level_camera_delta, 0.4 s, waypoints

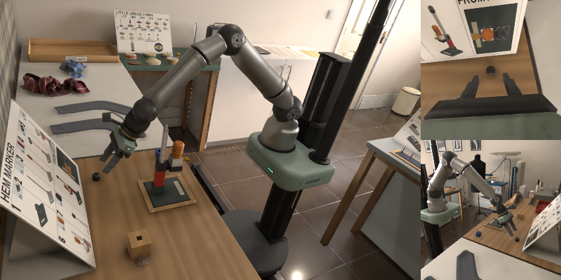R -249 612 780, -50 83 -24, -42 0 91, 55. Camera 1471, 8 51 85, 99 -16 0

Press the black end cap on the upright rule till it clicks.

R486522493
